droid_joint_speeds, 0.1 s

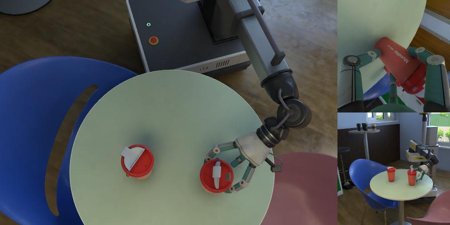R joints -93 156 156 -55 -76 80, 202 821 765, 78 29 -56, 53 19 83, 72, tips 0 -41 147, 40 21 147, -41 21 147. Torso joints 423. Camera 370 913 1636, -9 -33 -94, -96 28 -1

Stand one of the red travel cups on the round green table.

[0.00, 0.000, 0.000, 0.00, 0.00, 0.00, 0.50, 0.000, -0.031, 0.000, 0.034, 0.028, -0.001, -0.030, 0.021, 0.000, 0.000]
